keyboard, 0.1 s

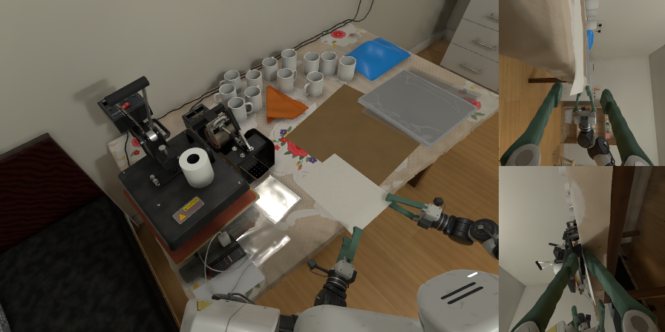R 420 1016 550, -84 0 55, 1 100 0, 13. L 253 1004 405, 46 8 89, 23 -97 -3, 75. Camera 1779, -9 80 59, 99 11 0

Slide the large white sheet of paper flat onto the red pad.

R> x11 L> d2 f6 q2 l3 z2
